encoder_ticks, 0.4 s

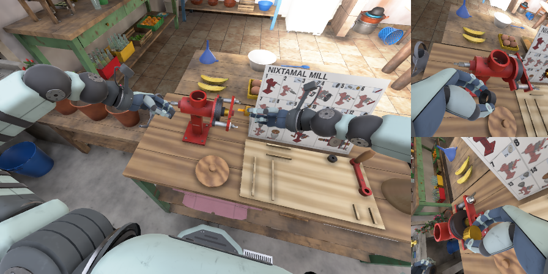R joints 130 43 34 114 -8 -11 59, 510 -37 232, 0 100 0, 61 0 -80, 24, tips 13 23 104, 20 60 105, 6 60 105, -8 36 47. L joints 131 80 67 123 53 -19 10, 439 209 239, -9 -87 -49, -86 -19 48, 21, tips 13 -21 105, 21 -55 105, 5 -54 105, -9 -35 47. Torso joints 684. Base. Camera 124 19 606, 56 13 -82, 23 -97 0
3532,2532,2440,3345,1962,1927,2722,24,13,23,104,20,60,105,6,60,105,-8,36,47,3541,2959,2816,3447,2648,1829,2163,21,13,-21,105,21,-55,105,5,-54,105,-9,-35,47,684,0,0,2048

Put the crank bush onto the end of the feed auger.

3448,2527,2425,3283,1903,1933,2633,9,16,39,99,19,51,103,5,52,103,-8,36,47,3494,2974,2783,3317,2578,1738,2110,7,15,-38,100,19,-46,102,5,-46,102,-9,-35,47,684,0,0,2048
